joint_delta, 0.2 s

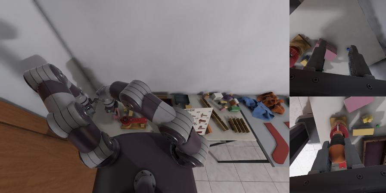R joints -57 41 23 68 0 48 144, 326 223 1072, 0 0 -100, 100 6 0, 29. L joints 38 36 20 101 0 24 -85, 362 422 1017, -1 -1 -100, 74 68 -1, 46. Torso joints 865. Base. Head 0 56. Camera 13 3 1729, 56 0 -83, 0 -100 0

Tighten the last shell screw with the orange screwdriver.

R502505499497503501680489 L500500500499500501500500 B500500500
